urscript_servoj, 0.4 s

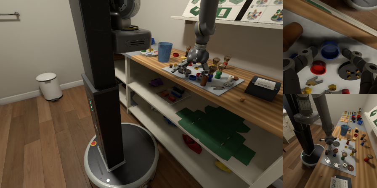R joints 47 40 21 129 -44 12 -108, 446 -165 884, 13 5 -99, -40 91 0, 56, tips 0 -41 175, 30 124 157, 0 38 178, -30 125 157. Torso joints 863. Base. Camera -251 -608 1226, 47 69 -55, 84 -55 3
servoj([0.8170, 0.6954, 0.3675, 2.2575, -0.7671, 0.2127, -1.8790])
rq_move(162)
set_thumb([0.000, -0.041, 0.175])
set_index([0.030, 0.124, 0.157])
set_middle([0.000, 0.038, 0.178])
set_ring([-0.030, 0.125, 0.157])
set_torso([0.863])
set_base([0.000, 0.000, 0.0000])

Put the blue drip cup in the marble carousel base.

servoj([0.8139, 0.6947, 0.3653, 2.2579, -0.7675, 0.2120, -1.8773])
rq_move(178)
set_thumb([0.000, -0.037, 0.175])
set_index([0.030, 0.124, 0.158])
set_middle([0.000, 0.033, 0.178])
set_ring([-0.030, 0.125, 0.156])
set_base([0.000, 0.000, -0.0006])
